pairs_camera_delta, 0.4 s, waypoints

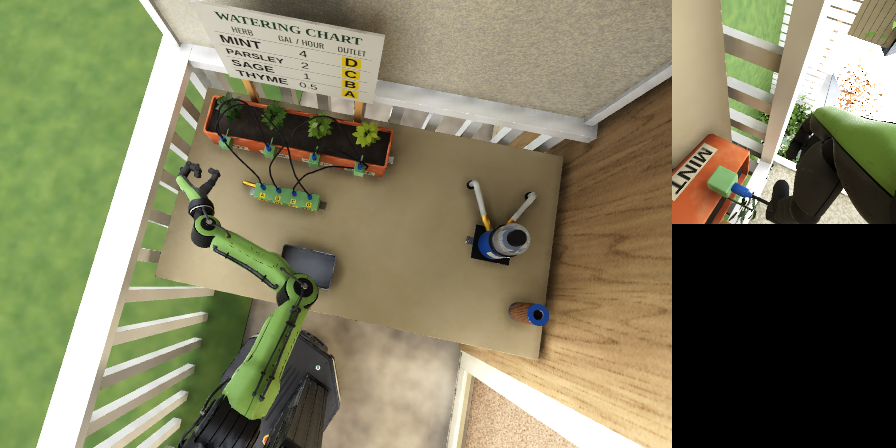R -372 -169 1103, 32 -84 44, -95 -30 11, 16, tips 17 25 106, 17 69 107, 6 44 74, -10 40 66. Base. Camera 1234, -1 -16 -99

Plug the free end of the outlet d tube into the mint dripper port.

position x=-12 y=+57 z=-36 rotation rx=+0.3 ry=+4.8 rz=-2.4 grip=+1 thumb thumb_x=+0 thumb_y=+0 thumb_z=+0 index index_x=+0 index_y=-1 index_z=+1 middle middle_x=+0 middle_y=+0 middle_z=+0 ring ring_x=+0 ring_y=+0 ring_z=+0 | base forward=+0 left=+0 turn_left=+0.0
